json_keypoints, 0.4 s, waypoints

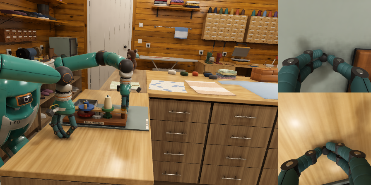R 485 -95 898, -1 0 -100, -100 -9 1, 7, tips 0 -13 146, 12 11 147, -12 12 147. L 588 238 906, 0 0 -100, 33 -94 0, 9, tips 0 14 146, 12 -12 147, -12 -12 147. Base. Camera 998 -664 1298, -33 90 -28, 93 36 6
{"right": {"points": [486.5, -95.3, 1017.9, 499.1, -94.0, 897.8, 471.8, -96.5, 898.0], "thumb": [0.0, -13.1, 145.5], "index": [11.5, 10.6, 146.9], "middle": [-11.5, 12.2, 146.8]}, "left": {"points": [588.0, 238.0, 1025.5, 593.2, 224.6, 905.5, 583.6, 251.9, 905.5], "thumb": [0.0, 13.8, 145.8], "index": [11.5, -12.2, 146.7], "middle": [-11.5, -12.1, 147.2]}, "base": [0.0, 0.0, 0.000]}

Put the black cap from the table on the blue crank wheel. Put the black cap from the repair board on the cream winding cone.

{"right": {"points": [486.6, -94.8, 1020.7, 495.5, -93.9, 900.6, 475.6, -95.7, 900.8], "thumb": [0.0, -4.7, 142.3], "index": [11.5, 5.1, 143.9], "middle": [-11.5, 4.4, 144.5]}, "left": {"points": [588.1, 238.1, 1029.0, 591.8, 228.9, 909.0, 585.2, 247.8, 909.0], "thumb": [0.0, 6.9, 143.7], "index": [11.5, -11.1, 146.2], "middle": [-11.5, -7.1, 145.1]}, "base": [0.1, -0.2, 0.000]}
